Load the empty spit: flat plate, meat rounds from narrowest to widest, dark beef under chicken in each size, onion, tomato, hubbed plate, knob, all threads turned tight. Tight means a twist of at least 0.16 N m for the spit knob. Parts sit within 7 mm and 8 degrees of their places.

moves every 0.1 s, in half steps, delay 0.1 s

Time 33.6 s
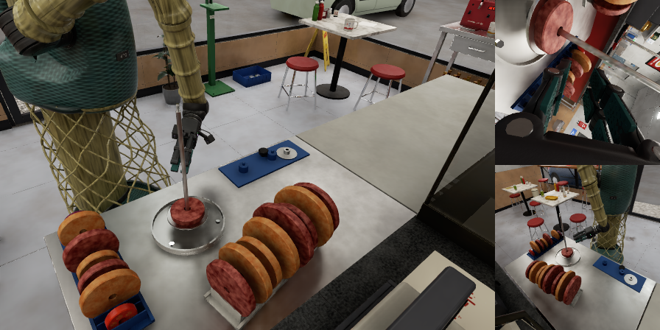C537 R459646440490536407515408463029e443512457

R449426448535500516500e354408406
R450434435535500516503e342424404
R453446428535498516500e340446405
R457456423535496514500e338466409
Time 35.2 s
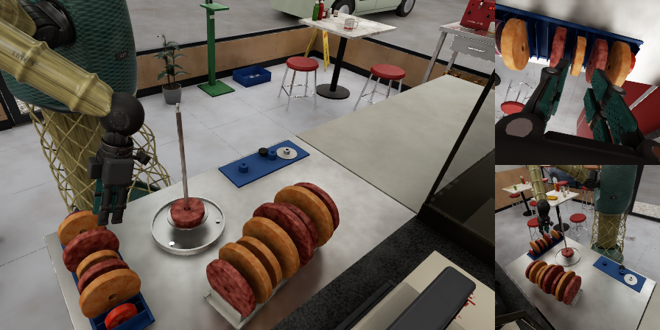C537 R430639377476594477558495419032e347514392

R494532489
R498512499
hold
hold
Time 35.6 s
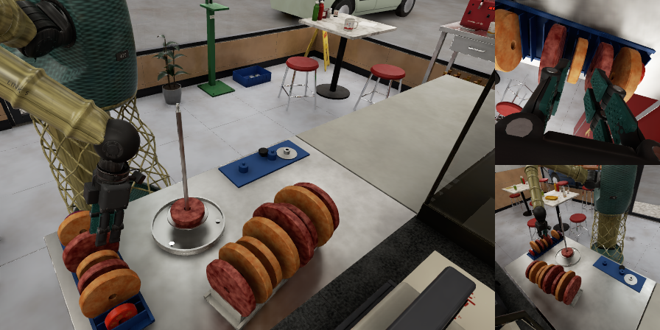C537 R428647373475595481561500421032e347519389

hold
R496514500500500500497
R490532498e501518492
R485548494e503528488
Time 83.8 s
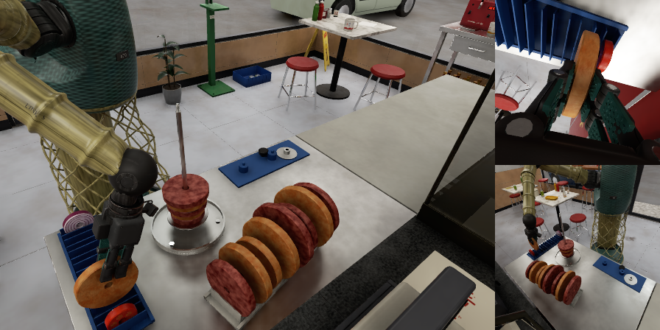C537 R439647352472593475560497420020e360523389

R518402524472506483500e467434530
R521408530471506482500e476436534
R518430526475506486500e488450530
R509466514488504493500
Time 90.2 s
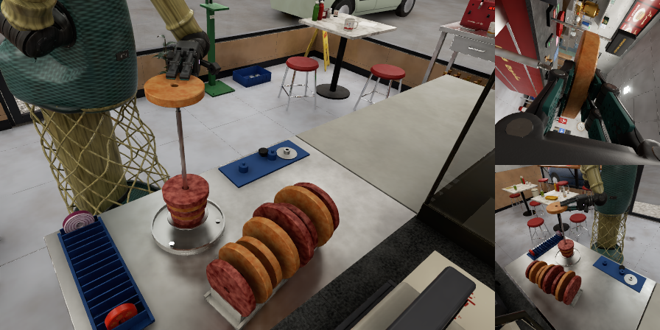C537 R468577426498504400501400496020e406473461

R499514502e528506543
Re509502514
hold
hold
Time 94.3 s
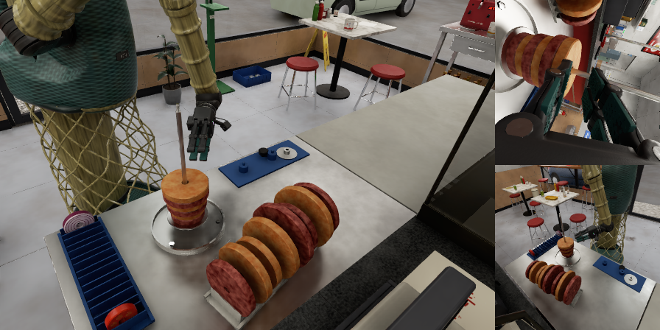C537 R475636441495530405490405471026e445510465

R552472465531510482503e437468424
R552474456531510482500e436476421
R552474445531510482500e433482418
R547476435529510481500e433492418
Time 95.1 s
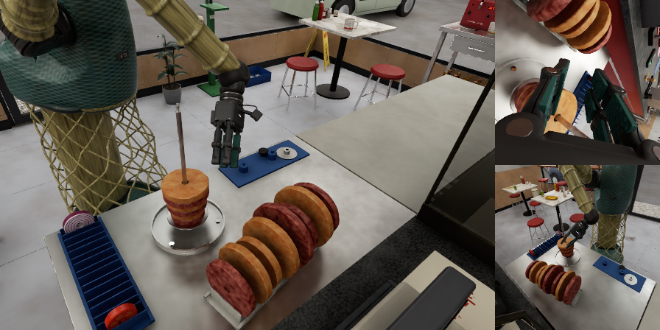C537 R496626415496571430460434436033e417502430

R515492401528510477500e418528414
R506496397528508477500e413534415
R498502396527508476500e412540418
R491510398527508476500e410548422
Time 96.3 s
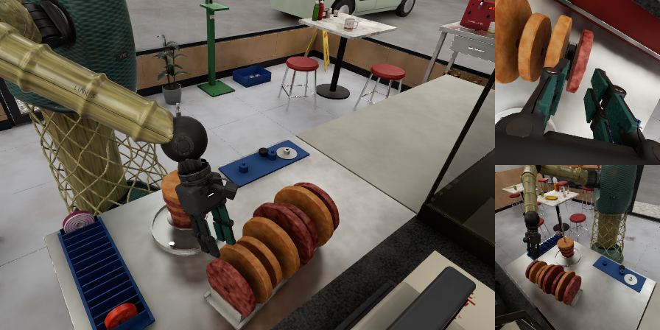C537 R493639361528593475433500425033e370532387

hold
hold
hold
R499500502
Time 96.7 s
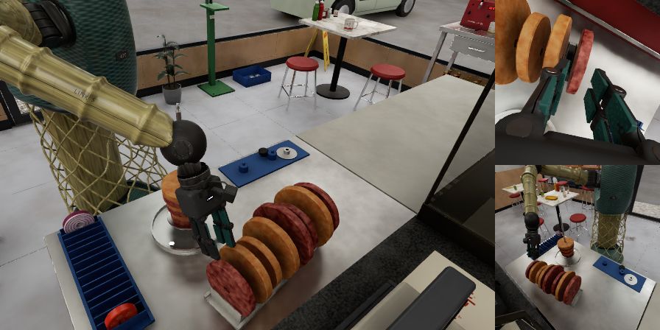C537 R493640361528593475433500425033e370533387

hold
R499500504
hold
hold
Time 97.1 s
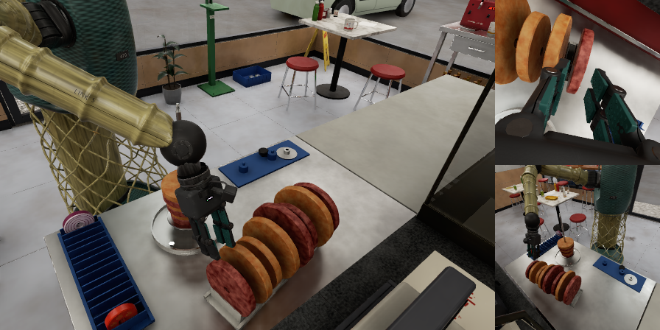C537 R493640361528593475433500425033e370533387

hold
R503510499500500500497
R504526495e512518496
R508540490500502500500e517524496
R511548487e525528497
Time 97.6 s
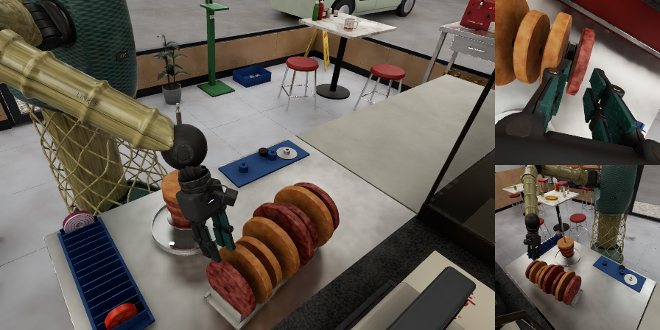C537 R494643361528593475433500425030e372534387

R514550486
R515548489
R514538492
R508530495
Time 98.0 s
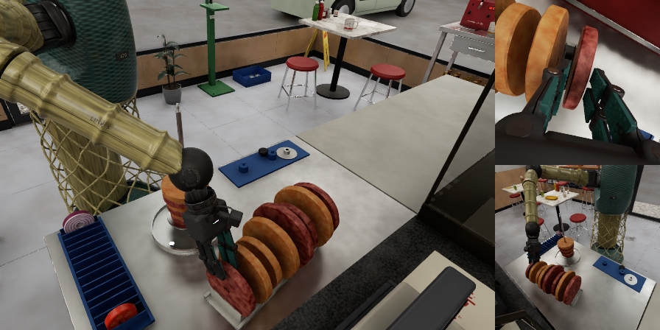C537 R496653358528593475433500426030e378540386

R504514495
hold
hold
R499498502500500500485
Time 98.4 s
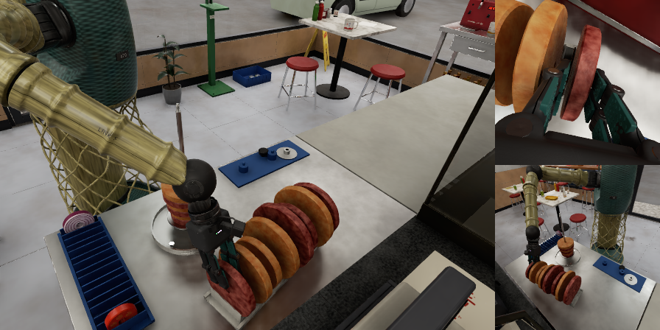C537 R498658356528593475433500426030e380542387

hold
hold
R501498503
hold
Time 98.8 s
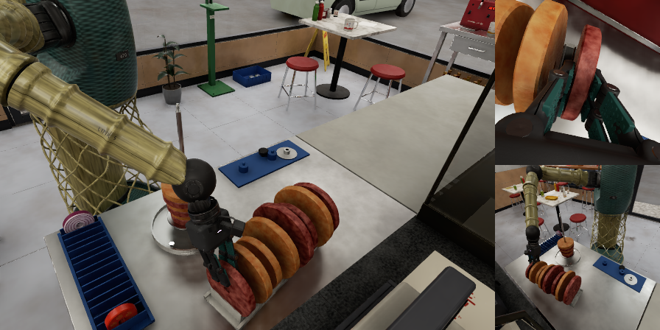C537 R498658356528593475433500426020e380542387

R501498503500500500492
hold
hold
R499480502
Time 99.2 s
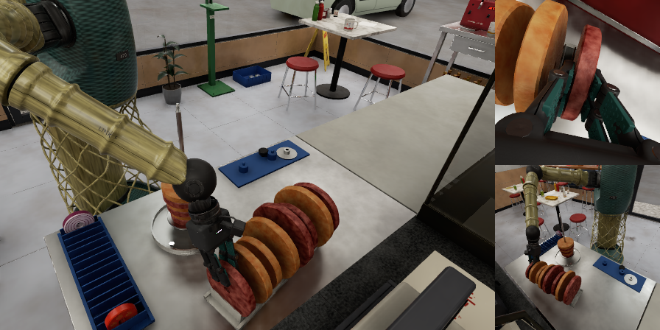C537 R498658356528593475433500426020e380542387

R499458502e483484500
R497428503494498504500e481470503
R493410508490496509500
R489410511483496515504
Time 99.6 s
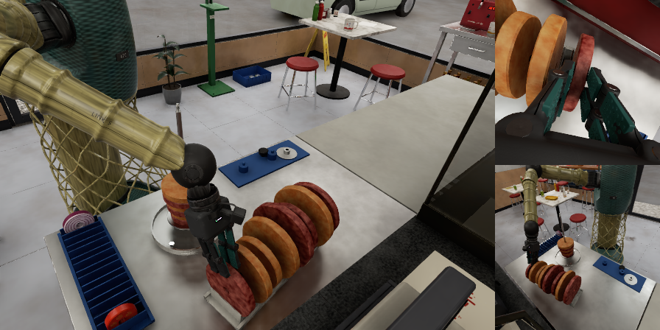C537 R497647357526593473434497425021e378538387

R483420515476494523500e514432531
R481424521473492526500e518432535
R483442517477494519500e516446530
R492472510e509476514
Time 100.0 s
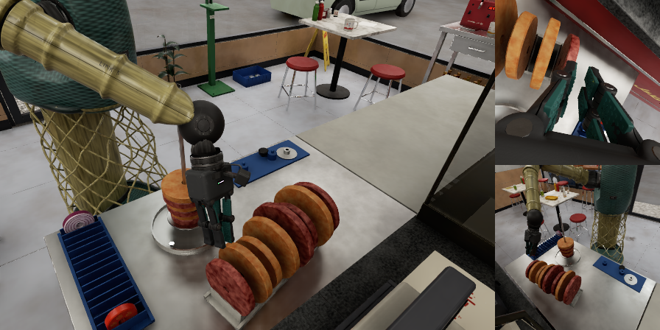C537 R494630360515590459439475424015e378524393

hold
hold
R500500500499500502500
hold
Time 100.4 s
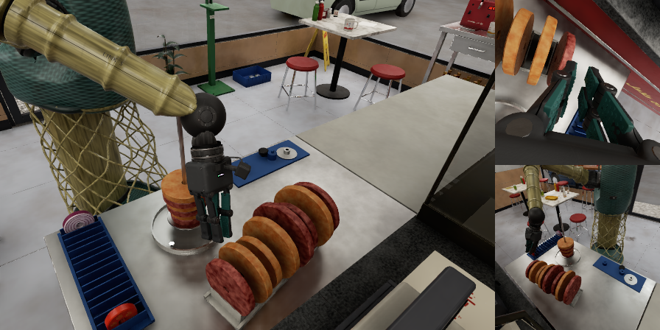C537 R493628360513589456440472425015e379521394

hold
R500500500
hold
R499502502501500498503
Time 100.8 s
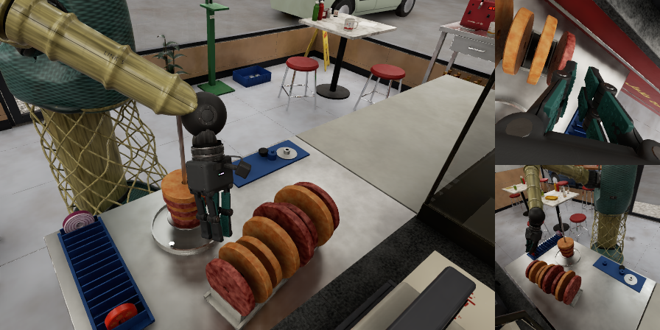C537 R493628360513589456440471425015e380521395

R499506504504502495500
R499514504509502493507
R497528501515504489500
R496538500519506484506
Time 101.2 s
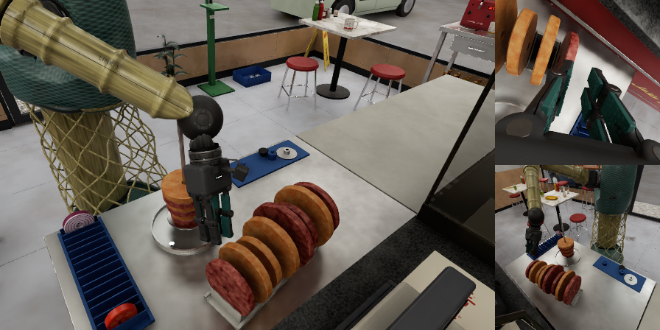C537 R493630361515590459439476425023e378523393

R496540500520506482500
R497534501517504483500e465540474
R497524503513504488503e471532480
R497516503507504492500
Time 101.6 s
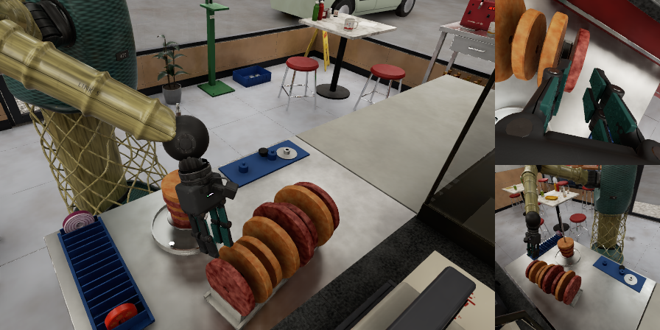C537 R492639361525593472433496425032e371530388

R501504503504500495500
hold
R499498502500500500500
hold
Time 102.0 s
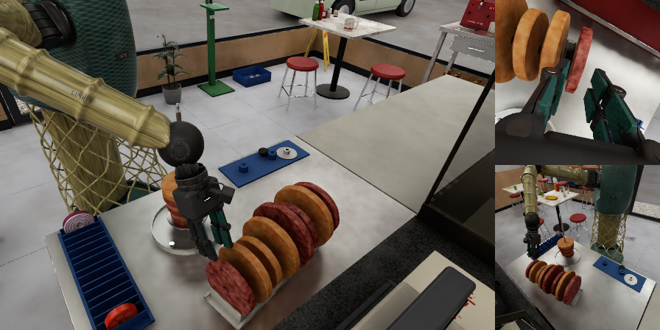C537 R492641361528593475433500426032e369533386

hold
R504510500500500500497
R510524497
R514538492
R515546489
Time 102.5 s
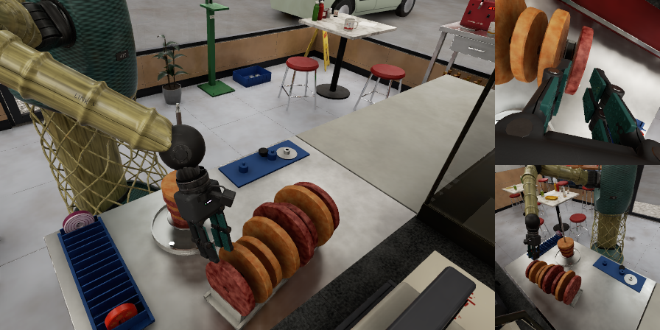C537 R493643360528593475433500426029e371534387

R513550488e527530498
R515548489e525532497
R513540490
R509528493
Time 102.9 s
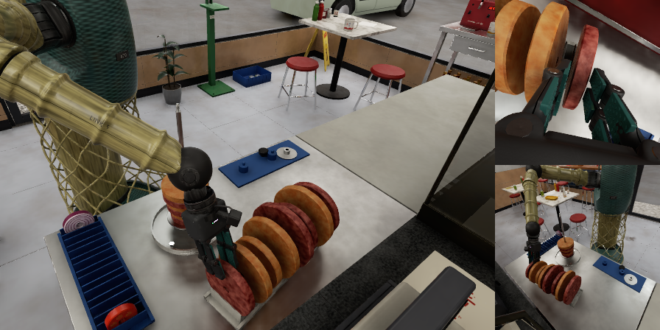C537 R496654358528593475433500426029e377540386

R503512497
hold
hold
hold
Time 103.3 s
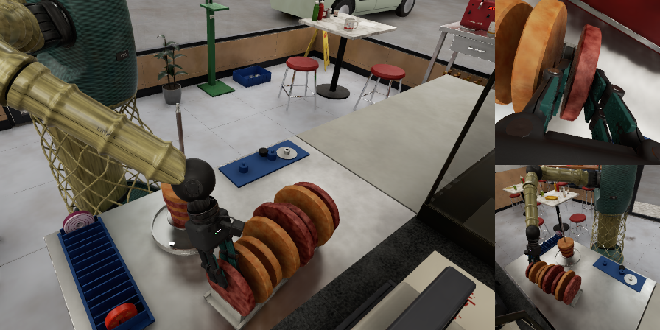C537 R497658356528593475433500426029e380542386

R501500503500500500485
hold
hold
hold
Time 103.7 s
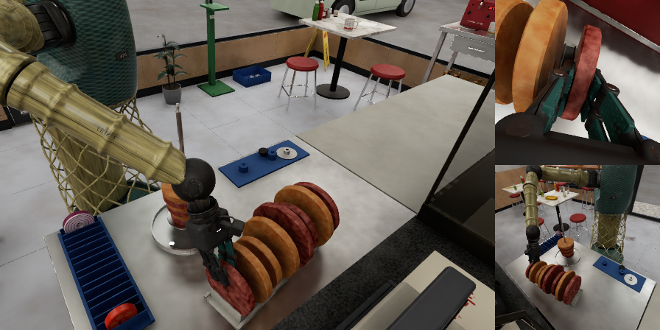C537 R497658357528593475433500426020e380542387

hold
R500498500500500500492
hold
hold
hold
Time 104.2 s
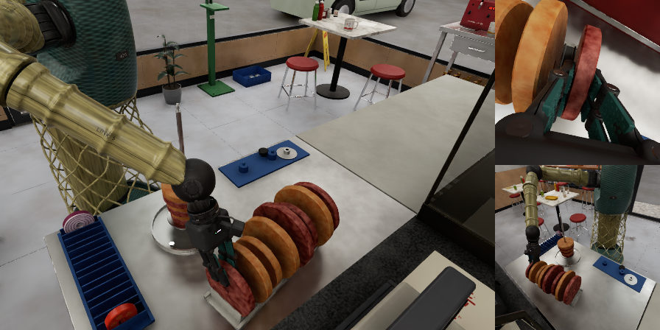C537 R497658356528593476433501426020e380542386

hold
hold
R500496500
hold
R499496502498500499500
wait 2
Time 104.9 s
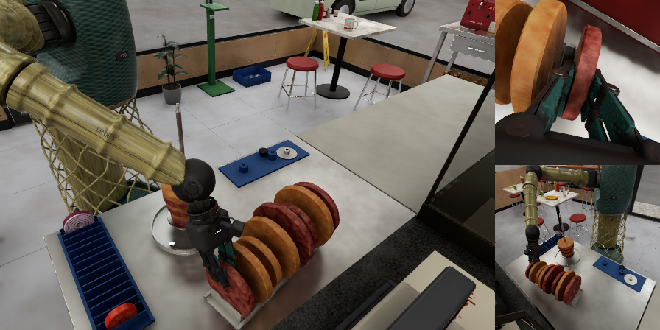C537 R497658356528593475433500426020e380542386

R502476501
R499454502
R497428503497500503500e477468504
R495406507492498505500e477456508
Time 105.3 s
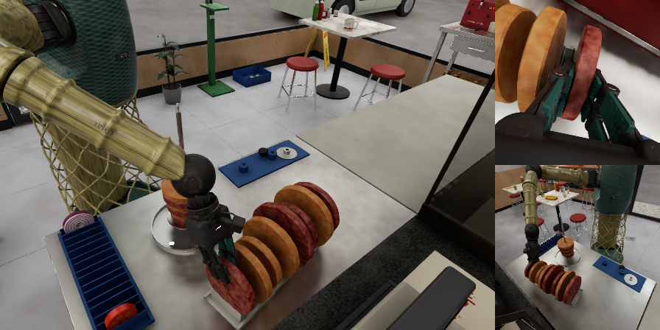C537 R497654356528593475433500426020e378540387

R492396510485496511500e488438519
R488396515476494517500e502428529
R484402519470492521500e508424535
R481406527470492521500e511424539
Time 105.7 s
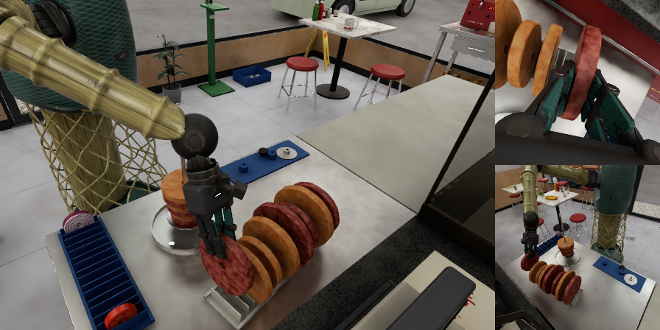C537 R495633358522591466435487425020e376528390

R478410530470492521500e511424543
R474414535470492523500e510426545
R473416541470492523500e512428547
R473418547468492522500e514428553
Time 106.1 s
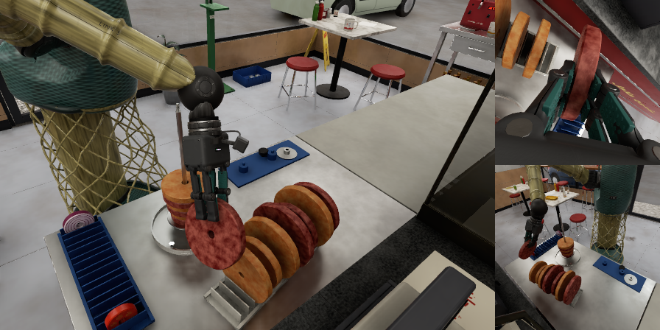C537 R490614364511584447444461427020e377511399

R472422556468492522500e514428557
R471426564469492520500e516430562
R469430567469494520500e519432567
R470434572468494522500e522436571
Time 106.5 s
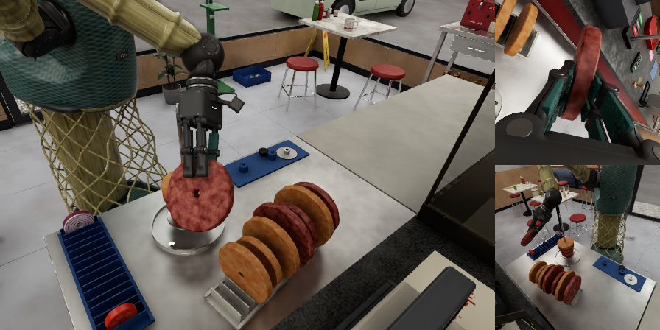C537 R485599373503572431455439434020e379496411

R471440579468492522500
R472448582469494520500
R473454586467494519500e539448582
R474460589467494519500e545456584
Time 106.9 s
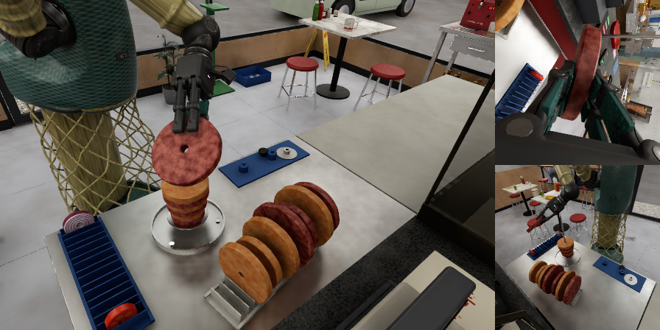C537 R478586389498554416469420449020e384482427

R477468587467494519500e551462589
R479476586467494519500e556470593
R482482585467496519500e562480593
R483488581467496517500e567488593
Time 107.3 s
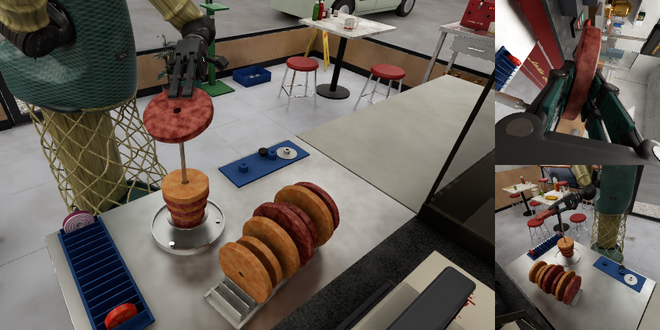C537 R473578408497532405483406469020e393474446

R486496574467496517500e570498590
R488504564468496515500
R490516543479498511500e563510580
R494522521489500506500e549506573
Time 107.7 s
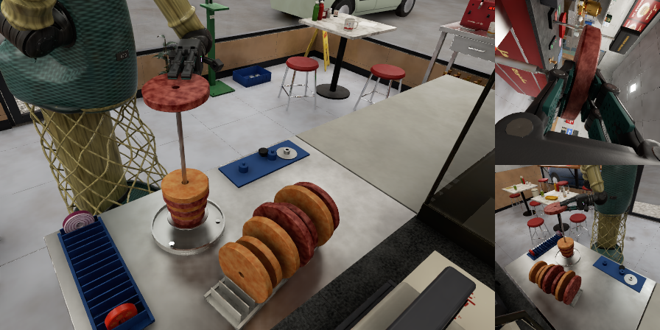C537 R469576426498505400497400495020e408473465

R495514507e529504546
Re511502517
R498500499
hold
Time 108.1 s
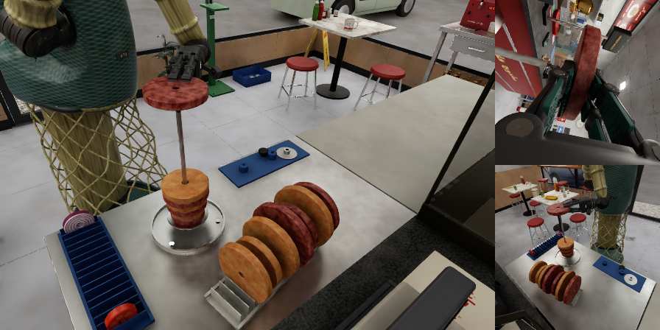C537 R468580429498500400500400500020e414473475

hold
hold
R501512503
R501526503
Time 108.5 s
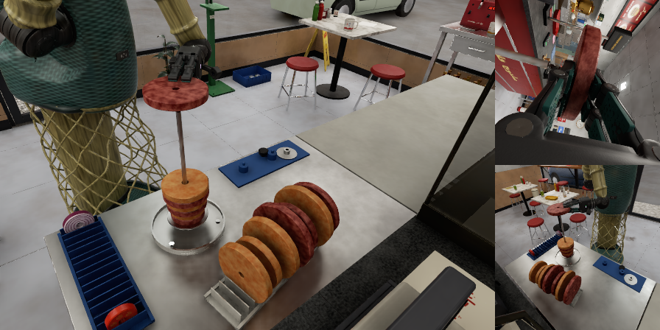C537 R468580429498501400500400499020e414473475

R501534503
R501536503e530526495
R499538502497500501500e531530491
R498544499e538532502
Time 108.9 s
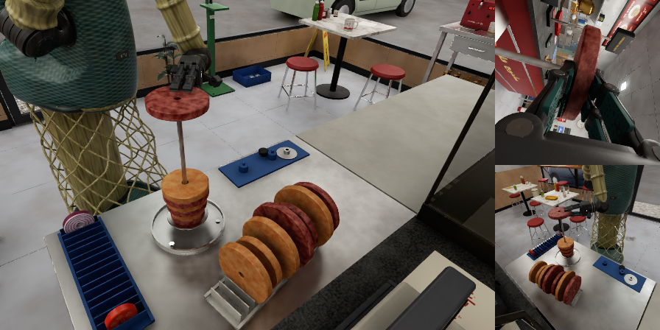C537 R468586429498501400500400499020e420478474

R500564500498500499500e559540540
R501584503e572556541
R502596505e574572514
R500602500e570580491
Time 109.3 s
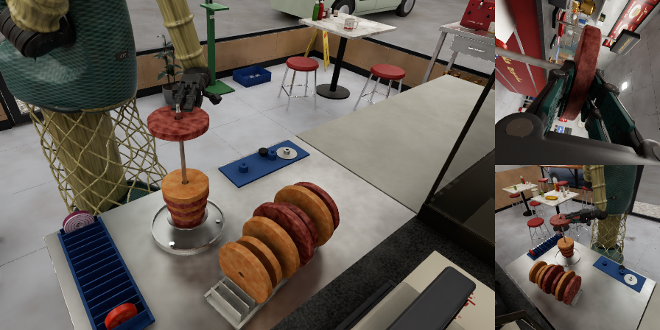C537 R468601429498500400500400500020e432488479

R499604497506500500500e558578478
R500602500513500501500e542568469
R499590504515500500500e528556466
R499578504515498500500e519544467
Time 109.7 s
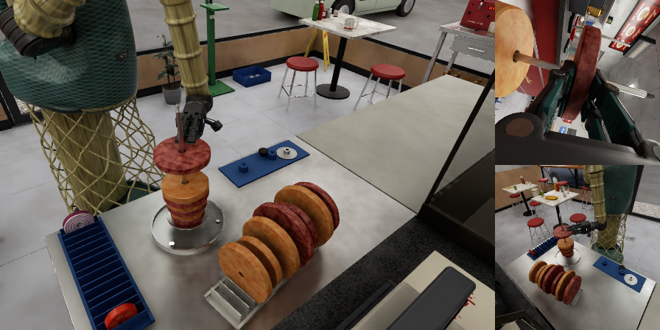C537 R468625429497505400500400495020e445505475

R498556499511498500500e513532477
R498534499506500500500e511522489
R499516502e505510498
hold
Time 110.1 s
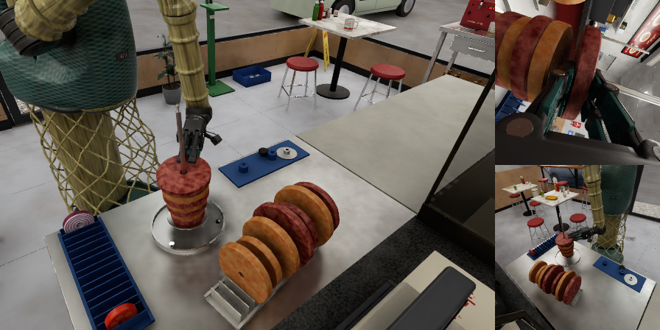C537 R468638429498514401500401486020e448513470

R499498502498500499500
hold
R500498500500500500510
R500498500500500500506
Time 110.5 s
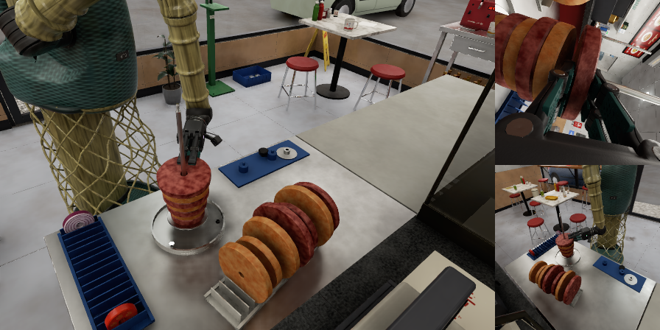C537 R468639429498514401500401486020e449513470

hold
hold
R500498504
R500498517
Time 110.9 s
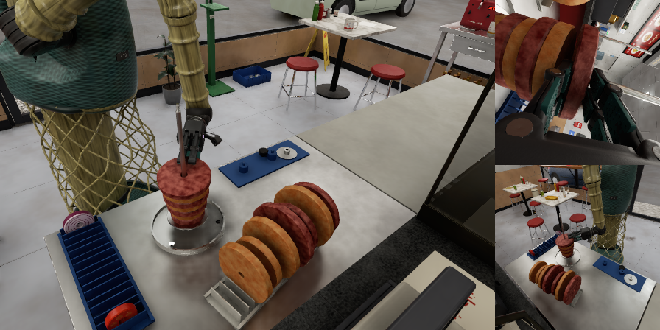C537 R468639429498514401500401486026e448513469

R500498534
R501498548
R503496553e508500523
R507482548505502498500e493482508
